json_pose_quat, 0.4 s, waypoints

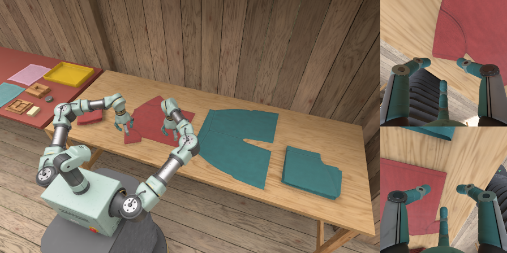R 588 -150 115, 0 0 -100, -95 31 0, 59, tips 0 -38 146, 32 19 147, -32 19 147. L 530 144 115, -1 0 -100, 95 -31 -1, 59, tips 0 38 147, 32 -19 147, -32 -19 147. Base. Camera -259 -606 1226, 63 25 -74, 34 -94 -3
{"right": {"position": [0.588, -0.150, 0.115], "rotation": [0.001, 0.587, -0.809, -0.001], "gripper": 0.059, "thumb": [0.000, -0.038, 0.146], "index": [0.032, 0.019, 0.147], "middle": [-0.032, 0.019, 0.147]}, "left": {"position": [0.530, 0.144, 0.115], "rotation": [0.003, -0.808, -0.589, 0.002], "gripper": 0.059, "thumb": [0.000, 0.038, 0.147], "index": [0.032, -0.019, 0.147], "middle": [-0.032, -0.019, 0.147]}, "base": [0.000, 0.000, 0.000]}

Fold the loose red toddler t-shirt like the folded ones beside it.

{"right": {"position": [0.612, -0.143, 0.045], "rotation": [-0.001, 0.701, -0.713, -0.002], "index": [0.033, 0.019, 0.147], "middle": [-0.033, 0.019, 0.147]}, "left": {"position": [0.539, 0.144, 0.045], "rotation": [0.001, -0.711, -0.703, -0.001], "gripper": 0.060, "index": [0.033, -0.019, 0.147], "middle": [-0.033, -0.019, 0.147]}}
